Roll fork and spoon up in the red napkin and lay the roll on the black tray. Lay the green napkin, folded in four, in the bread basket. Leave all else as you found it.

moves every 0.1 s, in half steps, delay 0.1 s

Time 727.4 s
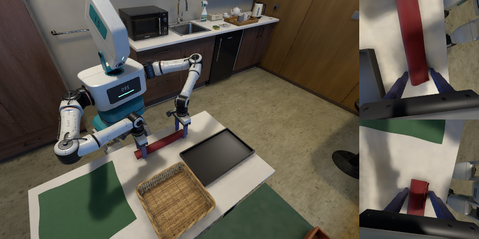C543 R449715404500600500445500583073e394642353 L508715443500600500445500583074e529621510

R501502499500500500471 L501504499500502500471
R501500499
R501500499500500500490 L500502500500500500490
R500500497500500500490 L501500499500498500490
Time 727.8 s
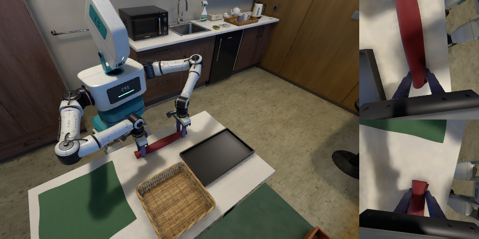C543 R449716404500600500445500583036e394642353 L508716443500600500445500584036e529621510

R500500497500500500490 L501500499500500500490
R501500499500500500490 L503500497500500500490
R501500499500500500490 L503500497500500500490
R501500499500500500490 L501500499500500500490
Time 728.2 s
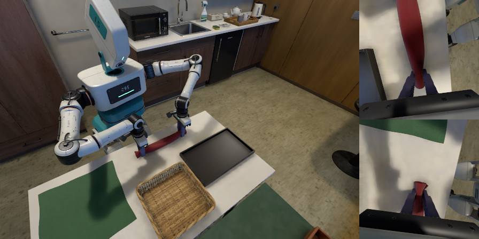C543 R449716403500600500445500583024e394642353 L508716443500600500445500583025e529621510

R501500499500502500492 L501500499500500500492
R501498499500500500493 L501500499500500500492
L500500500
R499498499 L500498500
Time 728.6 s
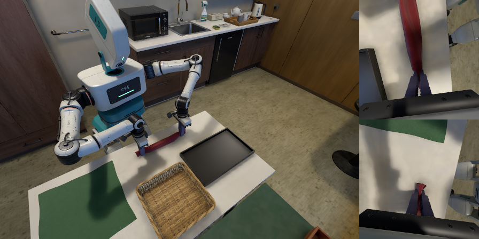C543 R450715403500600500445500583009e394642353 L508715442500600500445500583007e529621509

R499498499
R500496500 L500498500
R500496500 L500496500
R500492500 L500490500
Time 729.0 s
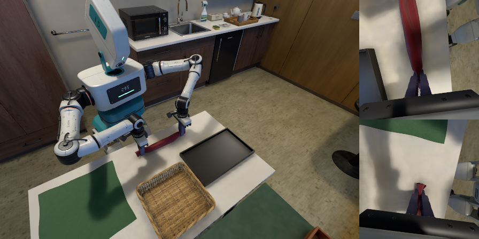C543 R450715403500600500445500583009e394642353 L508715442500600500445500583006e529621509

R500484500 L500482500
R500470500 L500470500
R500460500 L500460500
R500466500 L500466500
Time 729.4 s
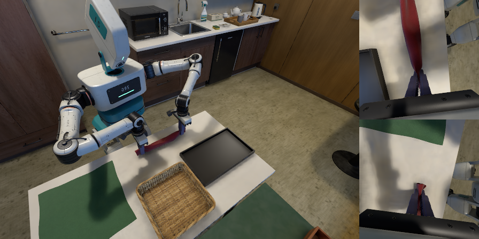C543 R450711403500600500445500583009e394640353 L508711442500600500445500583006e529619511

R499478501 L500478500
R500488500 L500490500
L500496500
hold
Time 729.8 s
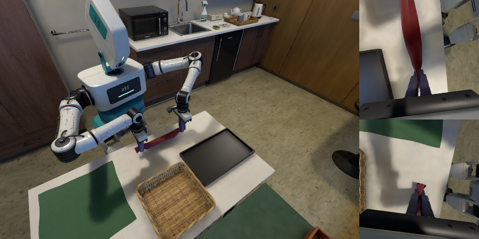C543 R450706403500600500445500583009e394637353 L508706442500600500445500583006e528618512

hold
hold
hold
R506480503500500497500 L506480503e497488508
R513456504 L513458504499500499500e494480520
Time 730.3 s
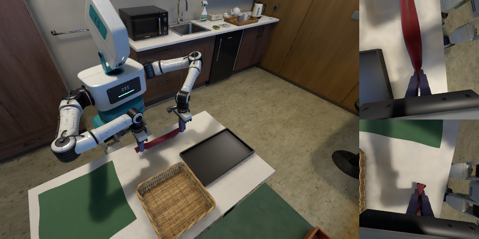C543 R450704403500600500445500583009e394636353 L509704443500600500445500583006e528616512

R520434506499500496500 L521434504e493474530
R530420507500500494500 L530420507497500500500e491476534
R545418506499500493500 L547418508496498499500e491480537
R564430508497498491500 L565430506496498496500
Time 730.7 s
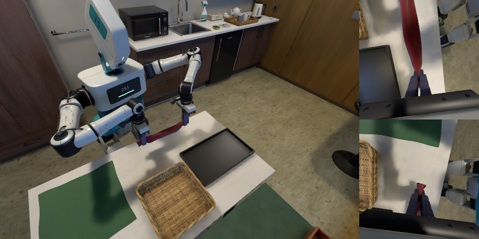C543 R456690405504600500445502583009e397630354 L514690444501600498445502583006e527612518

R585454507497498491500 L585454507494500494500
R600474505496500490500 L600474505492500494500
R607486504494500489500 L609488506492500494500
R609492503494498489500 L610492504493500493500
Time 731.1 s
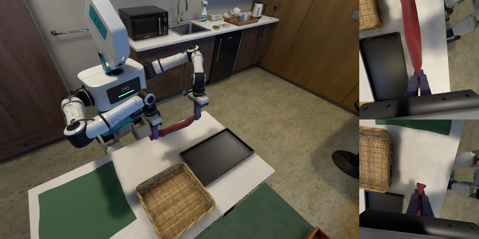C543 R478680406511599497444509583009e412624363 L537680445505600492445510583006e526614526

R610496501494498489500 L610494501493500493500e501506504
R610498496493500487500 L608498498490500493500
R608504487493500487500 L606504489490500493500
R604514474493500487500 L602512479492498491500
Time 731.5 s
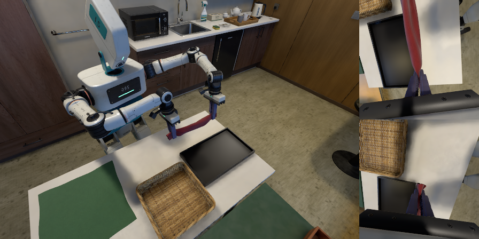C543 R499679406518598493445516582008e422623371 L558680445508599486445516582006e527615526

R595526460492500489500 L594522464492498491500
R587532452490500490500 L585532453490500490500
R578540446490498490500 L578538446490500490500
R570544443490498490500 L570542446492500491500
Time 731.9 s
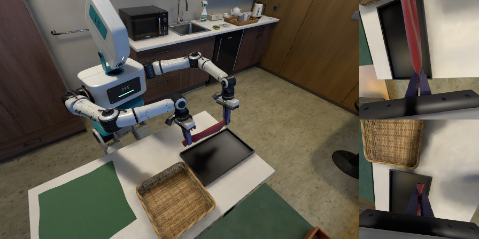C543 R522686396525596487445525580008e433628384 L580686435514597479446525580006e529621512

R556552451492500491500 L554550455493500493500
R540558464493500493500 L539558468493498493500
R523558478 L523558480
R511556489 L511554489497500497500e500522489
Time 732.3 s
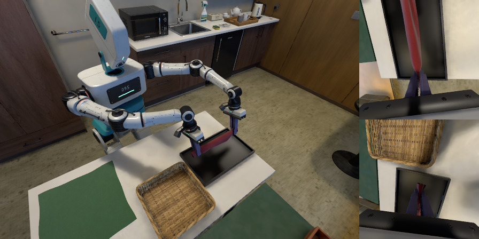C543 R531697389528595484446530579008e437633389 L589697428517595475447530579006e530627503

R504554493 L504552496e501518493
R500552497 L501550499
R499544499 L500542500
R499532499499500499507 L500532500500500500509
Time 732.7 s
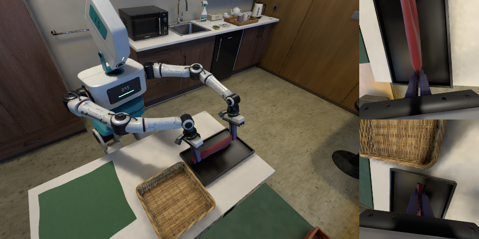C543 R531708388529594483446530579008e438639390 L590709427517595475447531579006e530632501

R500516500
R500502500500502500522 L500502500500500500524
R500496500 L500496500
R500494500500500500500 L500496500
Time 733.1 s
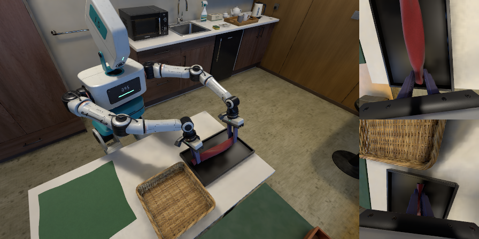C543 R531711388529594482447531579014e438642390 L590712427517595475447531579030e530634500

hold
hold
hold
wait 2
R497486503 L496484504
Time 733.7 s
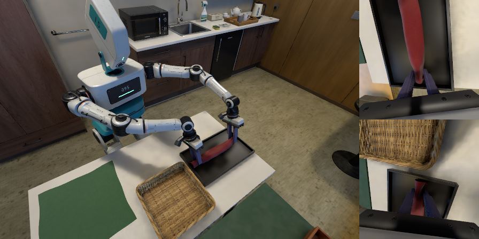C543 R531711388529594482447531579030e438641390 L590711427517595475447531579030e530634501

R490468507500500500503 L493466510500500500504
R481442513 L490442515
R473424512500498500506 L481422518500500500506
R458418505500498503500 L463416517501498501500
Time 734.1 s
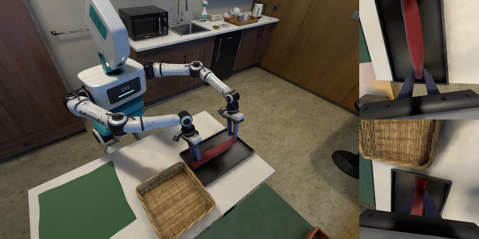C543 R528699390529594482447531579032e435634385 L587699430517595474447531579036e530627507

R438424494501498504506 L439424509503496503500
R417452475504494507500 L410450490504494504500
R403478458504492510500 L386478475506492506500e491462508
R396492448504492510500 L376492467507492507500
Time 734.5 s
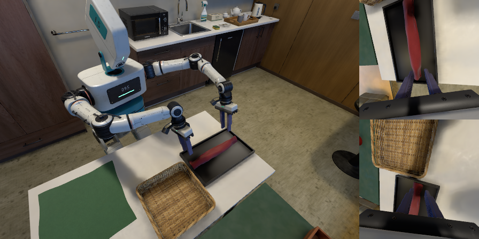C543 R513687387527595484443529577038e426628375 L572688430517596477444529577036e529620513

R395496446504492510500 L373494467507490510503
R393498448506492511500 L373496467507490510500
R393496448506490511503 L375496466507492507504
R395496446506490511500 L375494466507492507500
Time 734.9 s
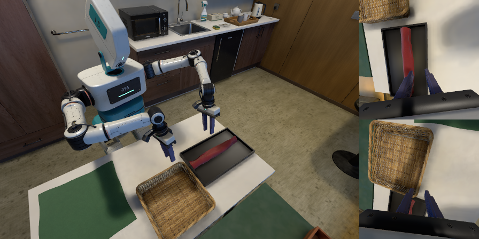C543 R487686374521597489436522573038e402627357 L541686422513598484436521574040e527613508

R393496448504492513500 L373494467507492507500e484472446
R395496449503492511500 L376496467507490507500e478470440
R396496448504492510500 L376494467506490509500e474472436
R395496446506492511500 L375494466506492509500
